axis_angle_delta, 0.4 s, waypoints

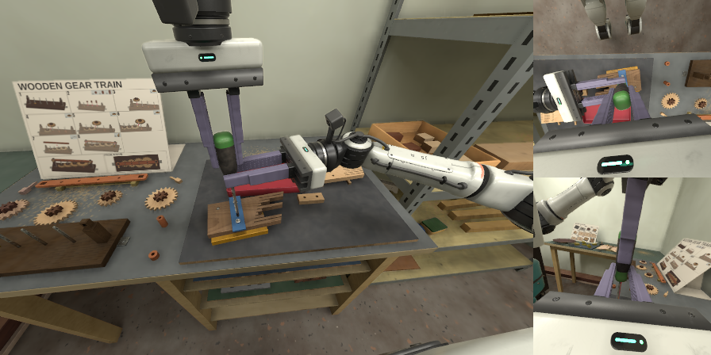R 424 -12 206, 0 100 -6, 100 0 -1, 30. L 424 -11 244, 0 -1 -100, 0 100 -1, 31. Base. Camera 152 -19 424, 74 -17 -65, -23 -97 0

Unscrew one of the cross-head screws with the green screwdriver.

right position: 0.0 -0.1 0.0; rotation: 0.33 -0.94 -0.07 0.2; gripper: 4.8
left position: 0.0 0.1 0.0; rotation: 0.99 -0.12 0.01 0.4; gripper: 0.0
